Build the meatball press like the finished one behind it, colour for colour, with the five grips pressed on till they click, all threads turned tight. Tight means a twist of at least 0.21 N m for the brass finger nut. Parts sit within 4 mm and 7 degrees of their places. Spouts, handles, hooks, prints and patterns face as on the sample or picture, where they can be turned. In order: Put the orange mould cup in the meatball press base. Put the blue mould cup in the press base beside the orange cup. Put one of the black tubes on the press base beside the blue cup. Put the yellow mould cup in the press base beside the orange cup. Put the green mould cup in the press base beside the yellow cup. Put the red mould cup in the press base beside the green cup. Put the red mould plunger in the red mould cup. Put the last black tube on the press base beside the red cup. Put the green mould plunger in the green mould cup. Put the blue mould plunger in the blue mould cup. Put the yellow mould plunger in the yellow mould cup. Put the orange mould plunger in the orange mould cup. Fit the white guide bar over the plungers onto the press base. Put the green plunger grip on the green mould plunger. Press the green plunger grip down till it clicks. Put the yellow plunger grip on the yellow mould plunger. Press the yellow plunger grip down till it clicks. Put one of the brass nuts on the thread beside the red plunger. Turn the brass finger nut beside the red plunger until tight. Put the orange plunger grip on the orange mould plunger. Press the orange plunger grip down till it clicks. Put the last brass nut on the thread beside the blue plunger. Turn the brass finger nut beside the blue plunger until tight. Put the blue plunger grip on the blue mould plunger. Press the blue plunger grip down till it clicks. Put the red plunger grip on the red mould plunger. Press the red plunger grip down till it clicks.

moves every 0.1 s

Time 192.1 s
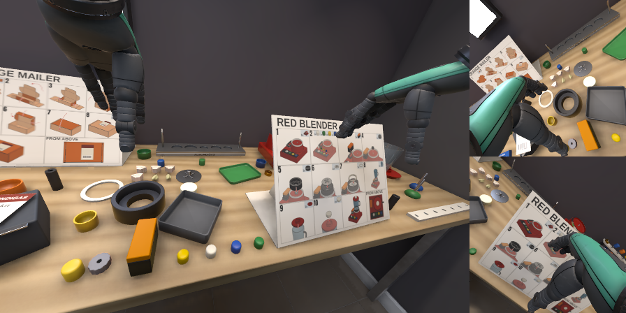C525 R574518317500600500459500591096t515488623i521606624m504606625r487607622l472604602e626538269 L470523304500600499541499409096t515512623i521394624m504394625r487393622l472396602e416500231 E475508

hold
hold
Li501500500r500511501l500502501
Li502500500m501500500r500542494l502524507
Li502500500m502500500r502563467l506554496
Lr503549448l507560468
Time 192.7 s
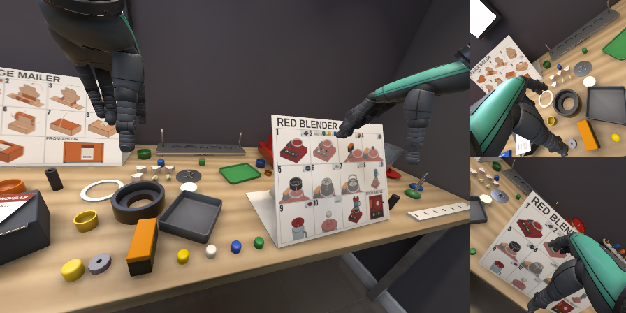C525 R574518317500600500459500591096t515488623i521606624m504606625r487607622l472604602e626538269 L470523304500600499541499409096t515512623i523394624m505394625r489451601l476439605e416500231 E475508

Lr502522458l505537455
Ll501510466
Lr500500496l500500486
Lr500500498l500498495
Lr500499496l500499497
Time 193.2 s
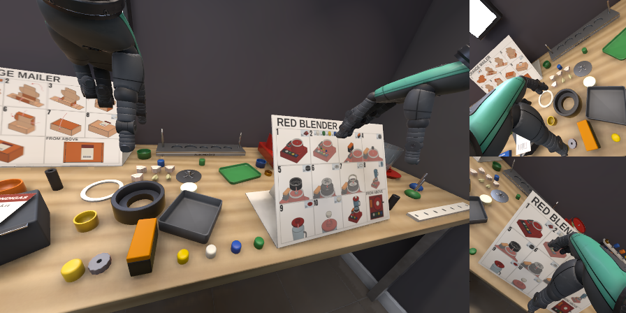C525 R574518317500600500459500591096t515488623i521606624m504606625r487607622l472604602e626538269 L470523304500600499541499409096t515512623i523394624m506394625r490461570l478461561e416500231 E475508

Ri501500500r500489501l500498501 Ll501500498
Ri502500500m501500500r500458494l502476507 Lr500500498
Ri502500500m502500500r502437467l506446496 Lr500500499l500500499
Rm502500500r503451448l507440468
Rl505463455
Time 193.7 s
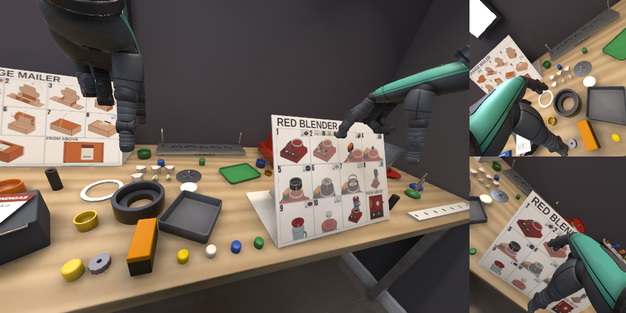C525 R574518317500600500459500591096t515488623i523605624m506606625r490540580l478541585e626538269 L470523304500600499541499409096t515512623i523394624m506394625r490460566l478461559e416500231 E475508

Rl501490466
Rl500500486
Rr500500495l500501494
hold
hold
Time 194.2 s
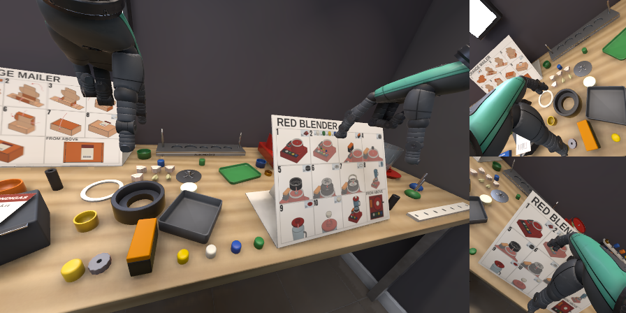C525 R574518317500600500459500591096t515488623i523606624m506606625r490540567l478539560e626538269 L470523304500600499541499409096t515512623i523394624m506394625r490460566l478461559e416500231 E475508

Re499502502 L500501500e499497499
R500501500 Le499494498
Re498502503 L500500500e499491496
Re498503503 Le499492497
Re497503502 Le499490496
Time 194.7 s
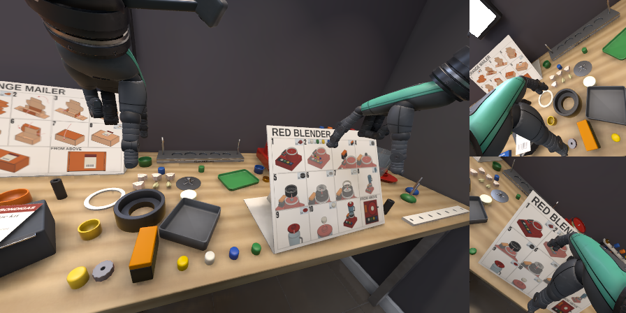C524 R572524320500600500459500591096t515488623i523606624m506606625r490540566l479539560e624545273 L469529307500600499541499409096t515512623i523394624m506394625r490460566l478461559e414503233 E475508

Re496503502 Le499488496
Re495503501 L500501500e499487495
Re496502499 Le500486495
Re496501497 Le500485495
Re496501495 Le500484495
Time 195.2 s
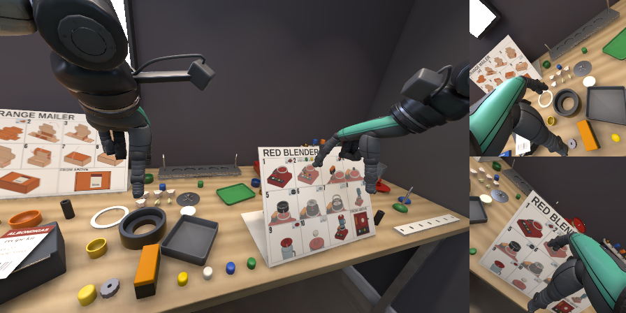C521 R569537326500600500458500591096t515488623i523606624m506606625r490540566l479539560e619558280 L466542312500600499542499409096t515512623i523394624m506394625r490460566l478461559e412509235 E475508

Re495500493 Le500482494
Re494501492 Le501482494
Re494500491 Le501482495
R500500500e494499490 Le501483496
Re495498488 Le502482496
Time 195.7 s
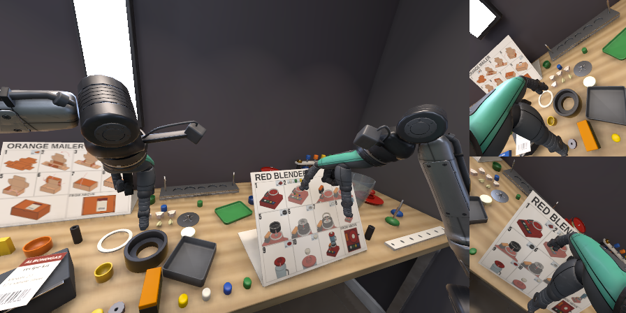C517 R565553334500600500458500591096t515488623i523606624m506606625r490540566l479539560e613574284 L462558319500600499542499409096t515512623i523394624m506394625r490460566l478461559e409516240 E475508

Re496497486 Le502482496
Re496496485 L500500500e502482496
R500499499e496495484 Le502482497
Re496494484 Le503482497
Re497494483 L500500500e503483498
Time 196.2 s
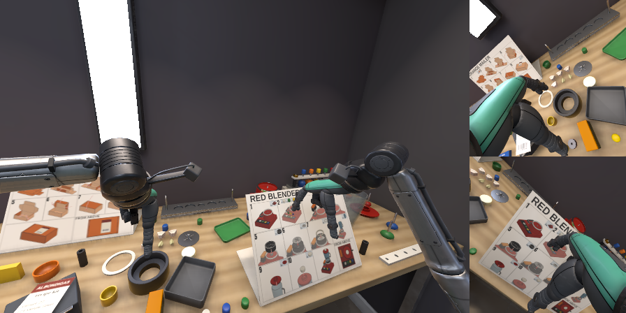C514 R562568341500600500457500590096t515488623i523606624m506606625r490540566l479539560e607587284 L458573326500600499543499410096t515512623i523394624m506394625r490460566l478461559e407522244 E475508

Re497493483 Le503484498
R500499500e497492483 Le503484498
R500499500501500501500e498491482 Le503483498
R500499500e498491483 L500499500e503484499
Re498491485 Le503486499
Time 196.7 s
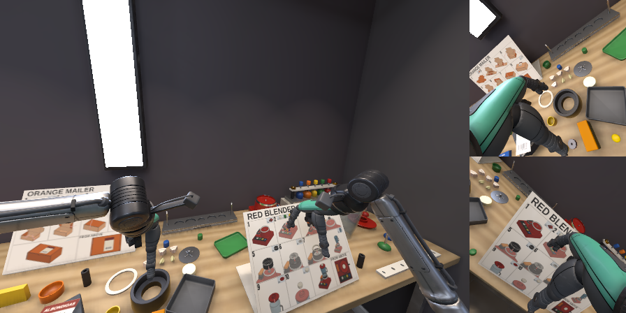C512 R559581346500600501457499590096t515488623i523606624m506606625r490540566l479539560e604596281 L456586331500600499543499410096t515512623i523394624m506394625r490460566l478461559e406526248 E475508

Re498491488 Le502489500
R500499500e498492489 Le502490500
Re498493491 Le501491500
Re499493492 Le501492500
Re500494494 L500499500e501494500
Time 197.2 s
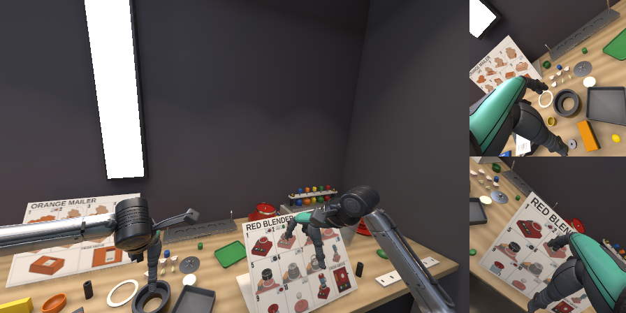C511 R558588348500600500457499590096t515488623i523606624m506606625r490540566l479539560e602599278 L455593333500600499543499410096t515512623i523394624m506394625r490460566l478461559e406529250 E475508

R500498500 Le501495500
hold
R500498500
hold
hold
hold
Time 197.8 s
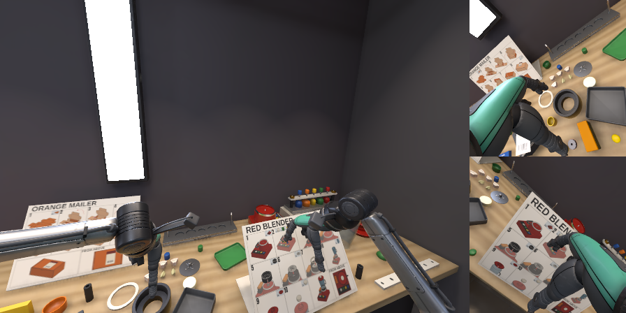C510 R557590349500600501457499590096t515488623i523606624m506606625r490540566l479539560e601600277 L454595334500600499543499410096t515512623i523394624m506394625r490460566l478461559e406530251 E475508

E508509
E529532
E557564
E581592
E589601
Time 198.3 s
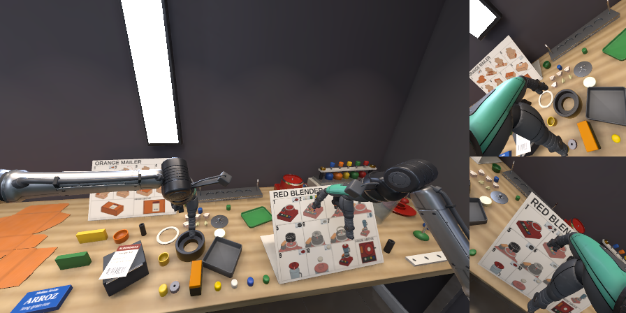C524 R583584334500600501478499597096t515488623i523606624m506606625r490540566l479539560e610594254 L479589342500600499522499402096t515512623i523394624m506394625r490460566l478461559e414524272 E487522

E577587
E550556
hold
hold
hold
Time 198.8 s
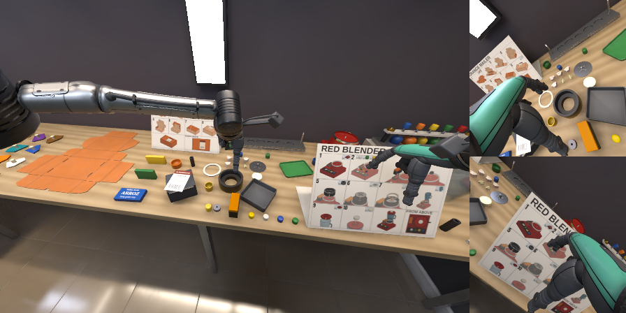C539 R606577315500600501500499600096t515488623i523606624m506606625r490540566l479539560e614588231 L506583346500600499500499400096t515512623i523394624m506394625r490460566l478461559e427517292 E500536

hold
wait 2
R490494499500497500500e506491500
R480488499500494500500e513483501
R467480499500491500500e520473504
R460476499499489500500e522467510
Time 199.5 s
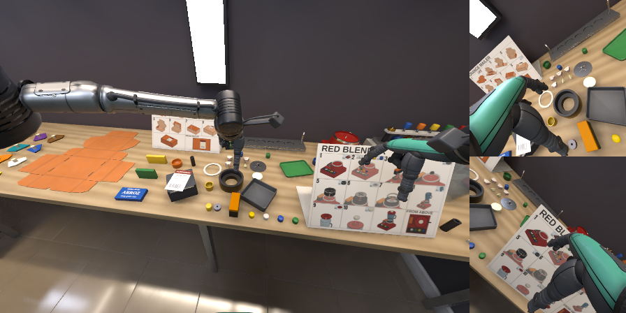C539 R597572315500600501491499600096t515488623i523606624m506606625r490540566l479539560e619582232 L506583346500600499500499400096t515512623i523394624m506394625r490460566l478461559e427517292 E500536

R456473498499488500500e519467517
R458474498499488500500
R466479498500490501500
R476484499500493501500
R487492500500496501500
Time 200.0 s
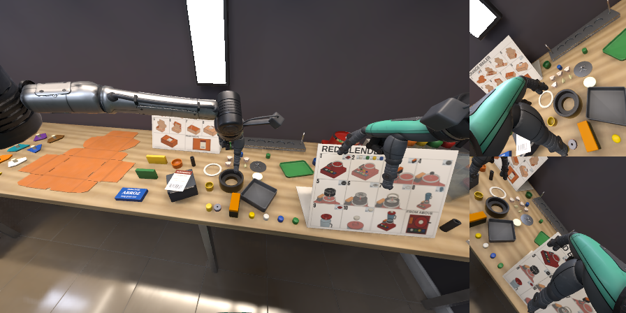C539 R580562315501600500475500597096t515488623i523606624m506606625r490540566l479539560e626569240 L506583346500600499500499400096t515512623i523394624m506394625r490460566l478461559e427517292 E500536

hold
hold
hold
B502501501
B507505503
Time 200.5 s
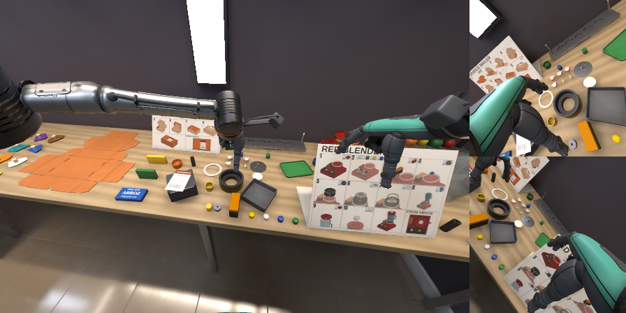C539 R579562315500600500474500597096t515488623i523606624m506606625r490540566l479539560e626568241 L506583346500600499500499400096t515512623i523394624m506394625r490460566l478461559e427517292 E500536

R500499500 B514510506
B522515509
B529520512
B535524514
B538527516
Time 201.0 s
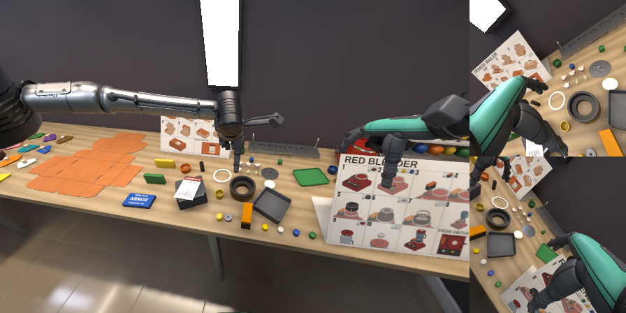C539 R580562315500600500474500597096t515488623i523606624m506606625r490540566l479539560e627568238 L506583346500600499500499400096t515512623i523394624m506394625r490460566l478461559e428517291 E500536

B540528517
B541529518
B541529518
B539528517
B536525515
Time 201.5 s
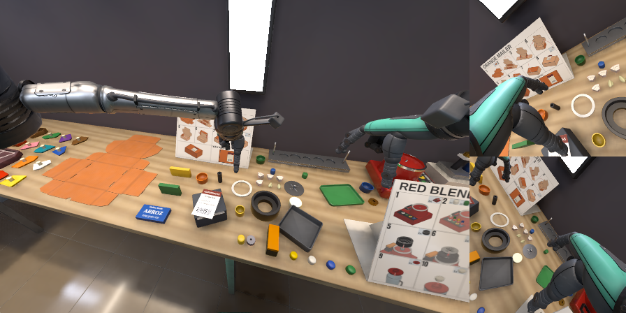C539 R580562315500600500474500597096t515488623i523606624m506606625r490540566l479539560e626568241 L506583346500600499500499400096t515512623i523394624m506394625r490460566l478461559e427517292 E500536

B531521513
B524517510
B517512507
B509506504
hold
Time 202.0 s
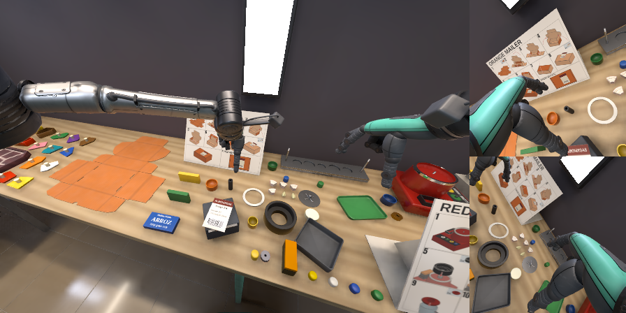C539 R580561315501600500474501597096t515488623i523606624m506606625r490540566l479539560e627568240 L506583346500600499500499400096t515512623i523394624m506394625r490460566l478461559e428517291 E500536

hold
hold
hold
hold
hold
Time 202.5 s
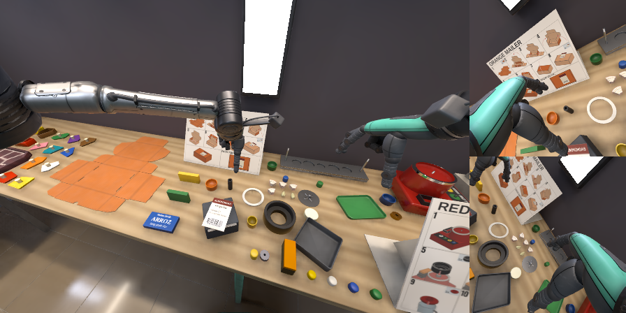C539 R580561315500600500474500597096t515488623i523606624m506606625r490540566l479539560e626568241 L506583346500600499500499400096t515512623i523394624m506394625r490460566l478461559e427517292 E500536

hold
hold
L500501500i501502501
L494508504500503500500t500494501i500509501m500506500
L487518509500507500500t500489501i500514501m500512500
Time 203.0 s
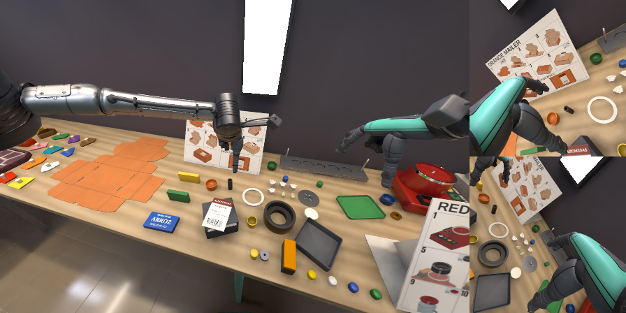C539 R580562315500600500474500597096t515488623i523606624m506606625r490540566l479539560e626568241 L505585347499600499497499400094t515509624i523401626m506397625r490460566l478461559e426518292 E500536

L479529514500511500500t500488501i500512500m500512500
L475537518500513500500t500488500i500503500m500512500
L472541520500515500500t500495500i500504500m500505500e479522495
L471542521501515499500t500499500i500501500m501500500e482521495
L471542521501516499500t500489500i500507500m500504500r500500498l501500499e483520494
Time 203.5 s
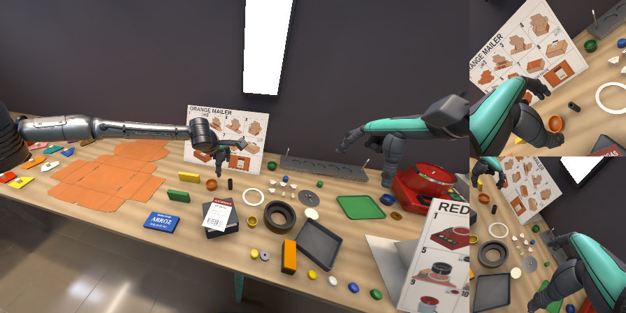C539 R580561315500600500474500597096t515488623i523606624m506606625r490540566l479539560e626568241 L492604356500600499474499404072t515497624i523411626m506409625r490460566l478461559e417528290 E500536

L471543521501515500500t500498500i500501500m500502500r500500499l501500500e488521496
L472542520501515500500t500492500i500503500m500505500e493520498
L474539519501514500500t500504500i500498500m500499500r500500501l500500501
L479529516500511499500m500499500
L485521511500508500500
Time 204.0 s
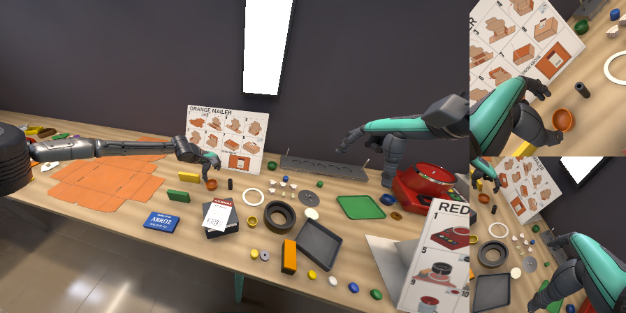C539 R580561315500600500474500597096t515488623i523606624m506606625r490540566l479539560e626568241 L480623365500600499452499412067t515494625i523412626m506412625r490460566l479461560e414537289 E500536

L492511505
hold
hold
hold
hold
L500510502
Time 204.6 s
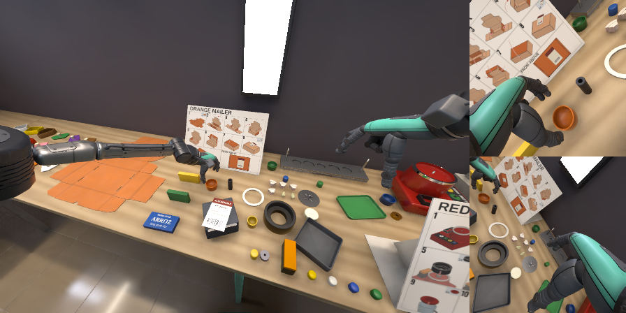C539 R580561315500600500474500597096t515488623i523606624m506606625r490540566l479539560e626568241 L478624366500600500450500413068t515494625i523412626m506412625r490460566l479461560e414539289 E500536

L500521503500500499500
L501529502
L501527502e509514504
L500525501e509511503
L500520500
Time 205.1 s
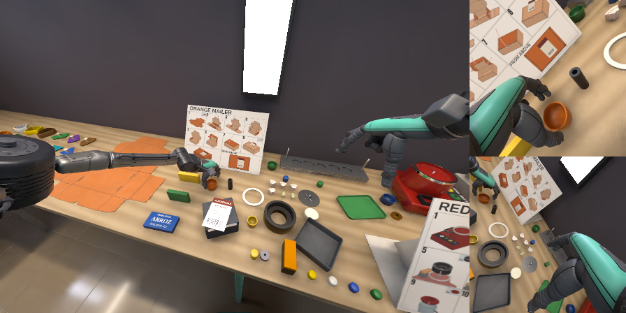C539 R580561315500600500474500597096t515488623i523606624m506606625r490540566l479539560e626568241 L479636367500600500450500413068t515494625i523412626m506412625r490460566l479461560e418545291 E500536

L499512500
L500505500
hold
Lt500498500i500502500m500503500
Lt500492500i500507500m500508500
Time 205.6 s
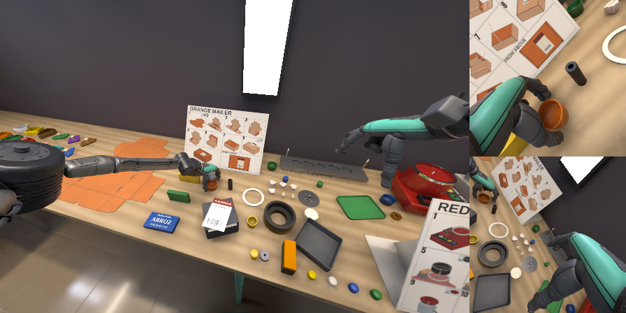C539 R580562315500600500474500597096t515488623i523606624m506606625r490540566l479539560e626568241 L479640367500600500450500413067t515494624i523412626m506412625r490460566l479461560e419548291 E500536

Lt500488500i500511500m500512500
Lt500489500i500511500m500511500
Lt500498500i500501500m500501500
Lt500494499i500500499m500501499r500499498l500500498
Lt501489498i500502499m500503498r500500497
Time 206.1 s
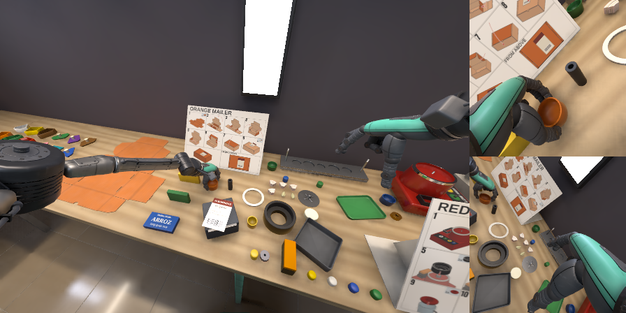C539 R580562315500600500474500597096t515488623i523606624m506606625r490540566l479539560e626568241 L478640367500600500450500413050t515486625i524420626m506421625r490460566l479461559e419548291 E500536

Li500504500m500505499r500500497l501500497
L500499499t500490499i499507500m500508499r500500497
L500493499r500500497l501499498
L500485500t500490499i499507499r500500497l501499498
L500477500t501488499m500506499r500500497l500500498
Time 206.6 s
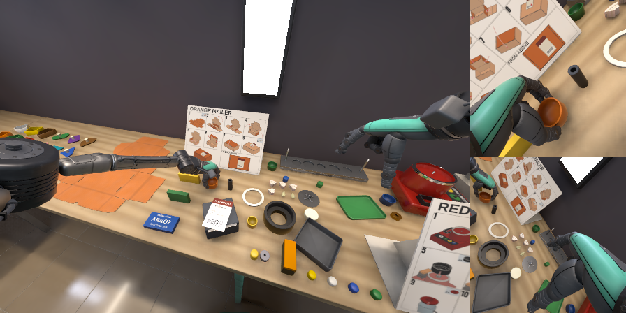C539 R580562315500600500474500597096t515488623i523606624m506606625r490540566l479539560e626568241 L479636367500600500450500413048t515485624i523422625m506423625r490460561l479460555e418546291 E500536

L500474499l500500498
L500473500r500499497l500500498
L500477500
L500486500r500499498l500499498e497491499
L500494499e499495500
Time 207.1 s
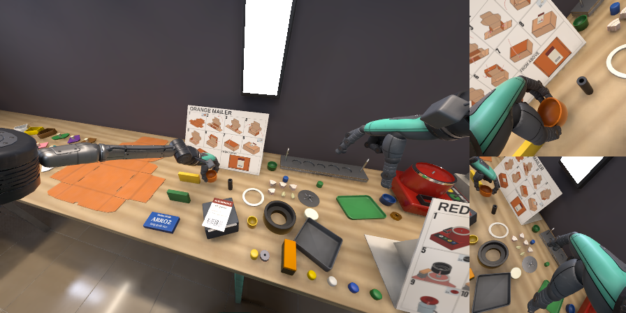C539 R580561315500600500474500597096t515488623i523606624m506606625r490540566l479539560e626568241 L478626367500600500450500413048t515485625i523422625m506423625r490459557l478459552e414540290 E500536

L500499499e501497501
Lr499499499l500499499
hold
hold
L500489500t500488498r500498499
L500476500
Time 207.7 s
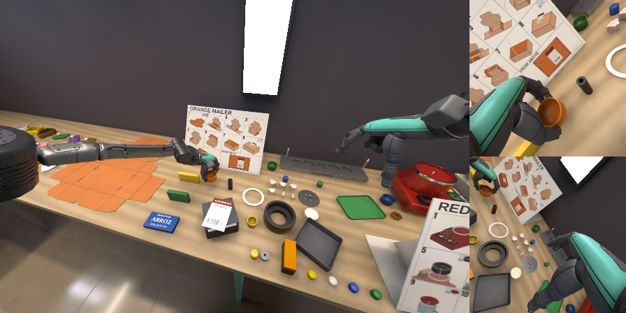C539 R580562315500600500474500597096t515488623i523606624m506606625r490540566l479539560e626568241 L478625366500600500450500413048t515485625i523422625m506423625r490458556l478458551e414539290 E500536

L497460500
L492455499
L478462501500494500500e484480488
L464477503500487500500
L452490504500483500500
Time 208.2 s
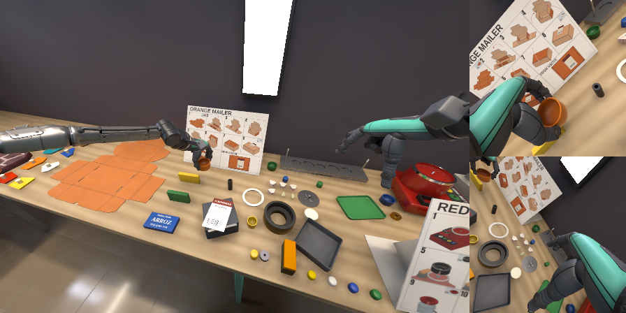C539 R580562315500600500474500597096t515488623i523606624m506606625r490540566l479539560e626568241 L473609367500600500455500411047t515485624i524422625m506422625r490457555l478458551e407531285 E500536

L446497505500482500500
L444500505500482500500
L444500505499482500500e483498484
L447500504499483500500e486498486
L450499504500484501500e489499489
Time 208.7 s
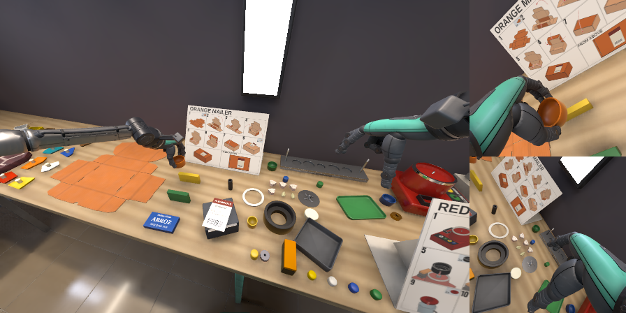C539 R580562315500600500474500597096t515488623i523606624m506606625r490540566l479539560e626568241 L444607370501600500487500401047t515485624i524422625m506422625r490457555l478458551e398531277 E500536

L460500503500487501500
L472499503500490500500
L486500501
L494499500
L500499500500500501500
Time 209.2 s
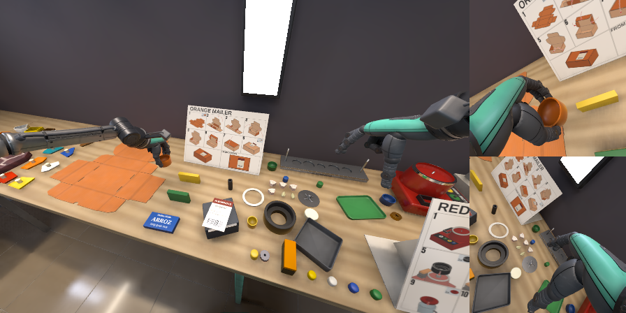C539 R580562315500600500474500597096t515488623i523606624m506606625r490540566l479539560e626568241 L431607370501600500501500400047t515485624i524422625m506422625r490457556l478458551e395531274 E500536

hold
hold
B498498496
B493492486
Lt502488499 B486483470
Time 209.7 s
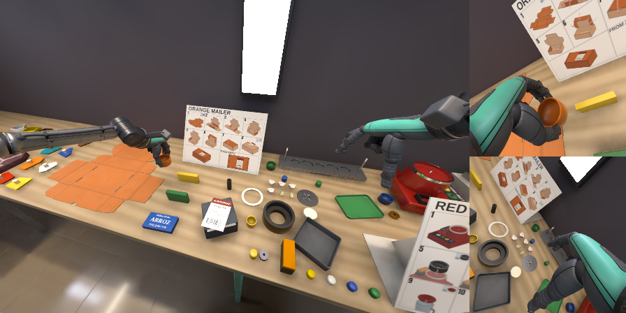C539 R580562315501600500474500597096t515488623i523606624m506606625r490540566l479539560e627568239 L431607370500600500501500400047t515485624i524422625m506422625r490457556l478458551e397531274 E500536

B478474455
B473468445
B470465441
B471466442
B474470448
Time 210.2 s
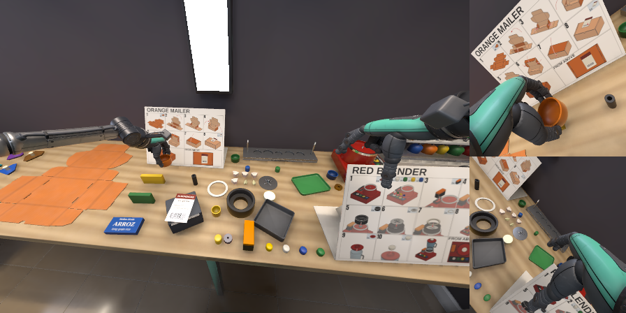C539 R579562315500600500474500597096t515488623i523606624m506606625r490540566l479539560e625568241 L431607371499600500501500400048t516485625i524422625m506423625r490457556l478458551e394531274 E500536

B480477459
L496502501 B488486475
B496493487
L496503502500500499500 B501490484
Lt500488498 B503479467
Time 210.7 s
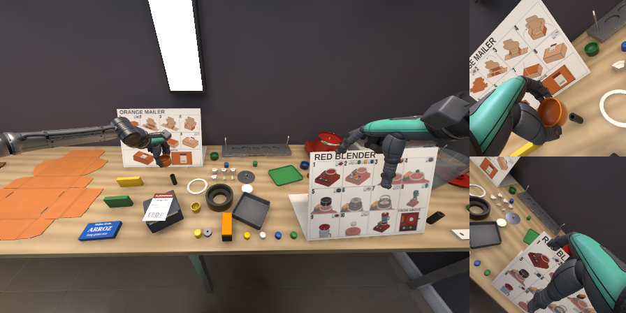C539 R580562315500600500474500597096t515488623i523606624m506606625r490540566l479539560e626568241 L431607371500600500501500400048t516485625i524422625m506423625r490457555l478458551e396531274 E500536

L502500501 B503466449
B503459439
B503459439
B503465447
B502477464
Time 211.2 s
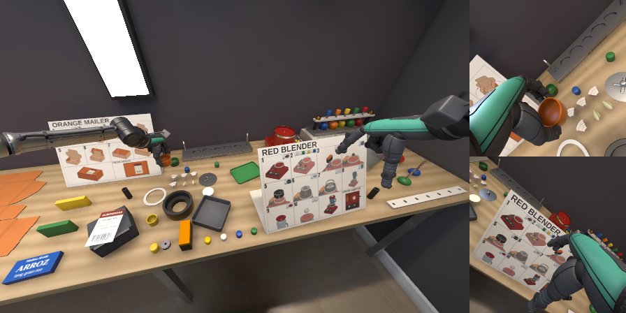C539 R579562315500600500474500597096t515488623i523606624m506606625r490540566l479539560e623568240 L431607370499600500501500400047t516485624i524422625m506422625r490457555l478458551e392531273 E500536

B502489482
B506495488
B514492479
B524484464
B532477451
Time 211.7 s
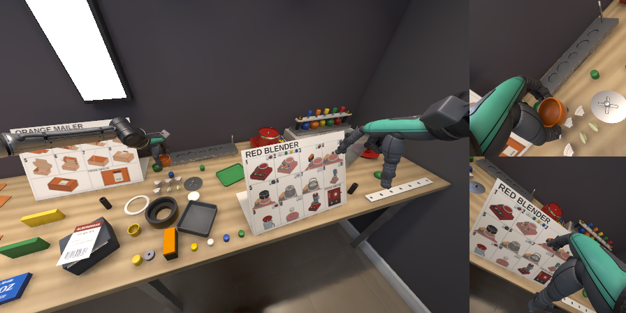C538 R580561315501600500474500597096t515488623i523606624m506606625r490540566l479539560e628568243 L432607371501600501501501400047t515485624i524422625m506422625r490457556l478458551e397532275 E500536

B537473444
B537472442
B535474446
B529479454
B521485467
